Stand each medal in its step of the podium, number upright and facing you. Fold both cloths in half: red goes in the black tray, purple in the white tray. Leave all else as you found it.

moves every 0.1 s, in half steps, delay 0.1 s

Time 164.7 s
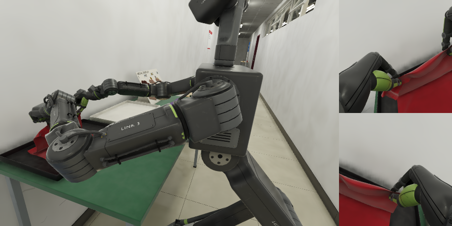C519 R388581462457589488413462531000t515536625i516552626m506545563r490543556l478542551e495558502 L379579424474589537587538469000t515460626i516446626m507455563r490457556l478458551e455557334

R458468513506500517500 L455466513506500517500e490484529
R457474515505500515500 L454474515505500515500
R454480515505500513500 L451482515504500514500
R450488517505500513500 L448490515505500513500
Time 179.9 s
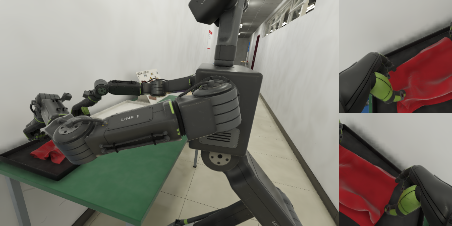C519 R390599465497599488401498514041t515508624i515586625m506543574r490540566l479539560e488553497 L379596419506597523597499476034t515487624i515420625m506456574r490459566l479460560e453554344

R448504498 L465510500492486503500t501493500i501508500m500500499r500500499l500500499
R455504499 L472508501494490503500t500501500i500498500m500500501r500500501l501500500
R467502500 L482504499494492503500
R484500499 L493500499
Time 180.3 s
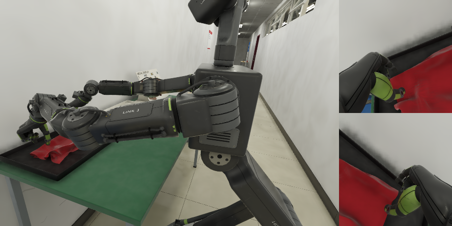C519 R378600465497599488401499513041t515508624i515586625m506543574r490540566l479539560e480550483 L371599419504598518599499485028t515483624i515424625m506457574r490460566l479461559e452551355

hold
hold
hold
hold
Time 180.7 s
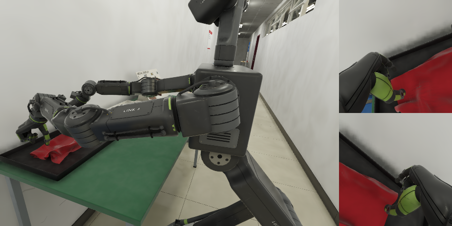C519 R377600465496599488401498514041t515508624i515586625m506543574r490540566l479539560e479549479 L370599419503599516599500486032t515486624i515421625m506457575r490460566l479461559e453550357

hold
L504498498
R506498500
hold
L504498498
R504496498
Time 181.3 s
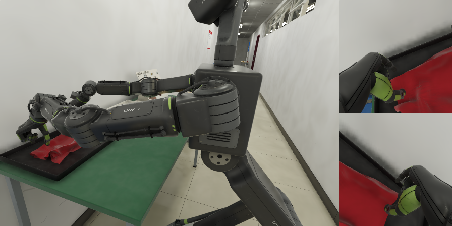C519 R377601465496599488401498514041t515508624i515586625m506543574r490540566l479539560e479549480 L370599419503599516599500486032t515486624i515421625m506457575r490460566l479461559e453550357

hold
R503502497 L501502499
R501510493500500503500 L500510503
R500518492 L500518506
R500522492 L500524506
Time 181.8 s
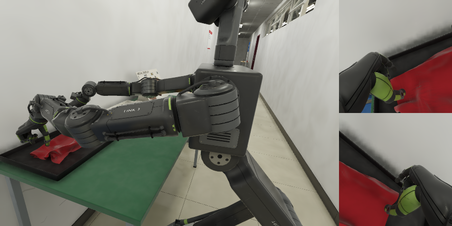C519 R377602464496599488401497514041t515508624i515586625m506543574r490540566l479539560e479550479 L370600419503599517599500486032t515486624i515421625m506457575r490460566l479461559e453551358

R500524492 L499524501
R501520493 L501520501
R504518498501502501500 L503516500
R504516498 L504516498
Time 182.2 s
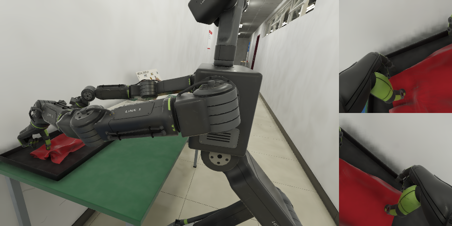C519 R376607463496599488401497514041t515508624i515586625m506543574r490540566l479539560e478552475 L369606420503599517599500486032t515486624i515421625m506457575r490460566l479461559e454552362

R504512498 L504512498
R504504498
hold
hold
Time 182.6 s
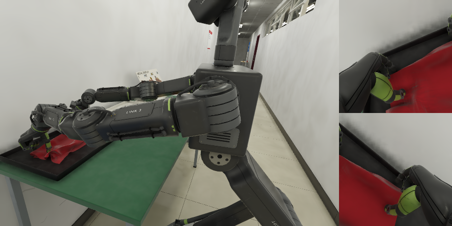C519 R376610463495599489401496514041t515508624i515586625m506543574r490540566l479539560e478553474 L369609420503599517599500486032t515486624i515421625m506457575r490460566l479461559e454553363

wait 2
Rt500507500i500495500 Lt500495500i500505500
hold
Ri500495500 Lt500495500i500505500
Rt500503500i500495500 Lt500496500i500504500
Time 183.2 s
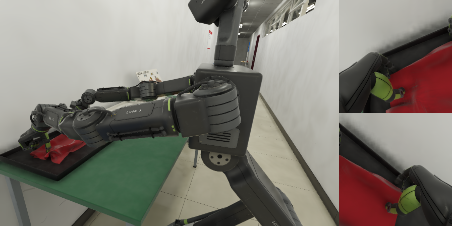C519 R376610463495599489401496514033t515514625i515581625m506543574r490540566l479539560e478553474 L369609420503599516599500486025t515482624i515425625m506457575r490460566l479461559e454553363

Rt500503500i500495500 Lt500497500i500504500
Rt500503500i500495500 Lt500497500i500504500
Rt500504500i500495500 Lt500496500i500504500
Rt500504500i500495500 Li500504500
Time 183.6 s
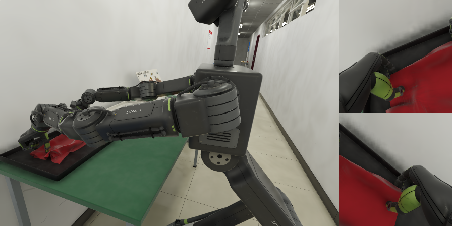C519 R376610463495599489401496514027t515517625i515575625m506543574r490540566l479539560e478553474 L369609420503599516599500486019t516478624i515430625m506457575r490460566l479461559e454553363

Rt500504500i500495500 Lt500496500i500504500
Rt500504500i500495500 Lt499496500i499504500
Rt500505500i500495500 Lt499496500i499504500
Rt500505500i500495500 Lt500496500i500504500
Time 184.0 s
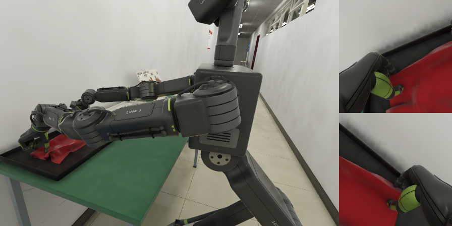C519 R376610463495599489401496514019t515522625i515569625m506543574r490540566l479539560e478553474 L369609420503599516599500486012t515473624i515434625m506457575r490460566l479461559e454553363

Rt500505500i500495500 Lt500496500i500505500
Rt500505500i500495500 Lt500496500i501505500
Rt500505500i500495500 Lt500496500i501505500
Rt500505500i500495500 Lt500496500i501505500
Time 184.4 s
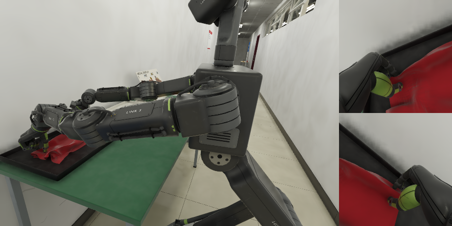C519 R376610463495599489401496514010t515528625i515563626m506543574r490540566l479539560e478553474 L369609420503599516599500486005t515468624i516440625m506457575r490460566l479461559e454553363

Rt500505500i501495500 Lt500496500i500505500
Rt500505500i501494500 Lt500496500i500505500
Rt500505500i501494500 Lt500496500i501505500
Rt500505500i500494500 Lt500496500i501506499
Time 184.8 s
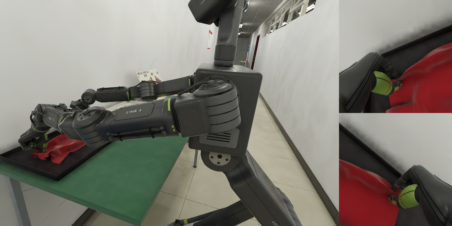C519 R376610463495599489401496514000t515535625i516557626m506543574r490540566l479539560e478553474 L369609420503599516599500486000t515463624i516446626m506457575r490460566l479461559e454553363

Rt500505500i501494500 Lt500495500i501506499
Rt500506500i501494499 Lt500495500i501506499
Rt500506499i501494498 Lt500493499
Rt500509499 Lt500494498r500500499
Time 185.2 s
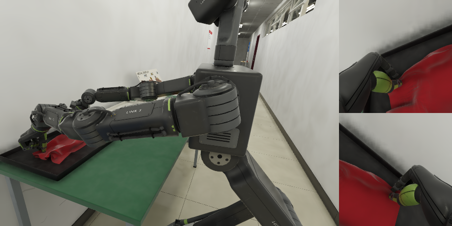C519 R376610463495599489401496514000t515538625i517553626m506543574r490540566l479539560e478553474 L369609420503599517599500486000t515462626i517447626m506457575r490460566l479461559e454553363

Rt500505498i500496499 Lt500490497i501510497m500500498r500500498l500500499
Rt500509497i501491497m500500499r500500498l500501499 Lt501487495i502515495m500500497r500500497l500500497
Rt501514495i502486495m500500497r500500497l500500497 Lt501486495m500500497r500500497
Rt502516495i503485495r500500497 Lt501485495i502514495m500500497r500500497l501500497
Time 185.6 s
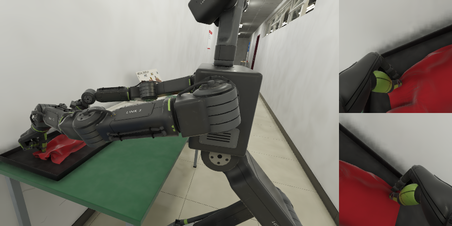C519 R376610463495599489401496514000t515539625i516553626m506543573r490540565l479539559e478553474 L369609420503599517599500486000t515462625i517448626m506456572r490460564l479461557e454553363

Rm500500497r500500497l501500497 Lm500500497r500500497
Rm500500497r500500497 Lm500500497r500500497l500499498
Rm500500497r500500497l501501498 Lm500500497r500500497l500500498
Rt500516494m500500497r500500497l500500498 Lm500500497l500500498
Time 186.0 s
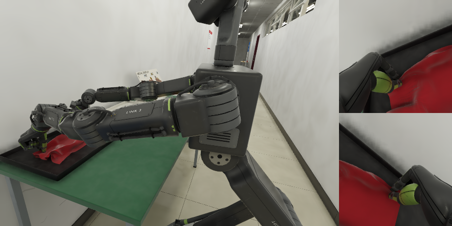C519 R376610463495599489401496514000t516539626i518552626m506543569r490540562l479539555e478553474 L369609420503599516599500486000t515463625i517449626m506456569r490460560l479460554e454553363

Rm500500497l500500498 Lm500500497r500499497l500499498
R508490500m500500497r500501497l500500498 L507492498501502501500m500500497l500499498
R513480501497500500500m500500497l500501498 L510480498500502503500m500500497
R518466501496502502500m500501498 L515466495499502504500m500499498r499499499l500499499e493492466
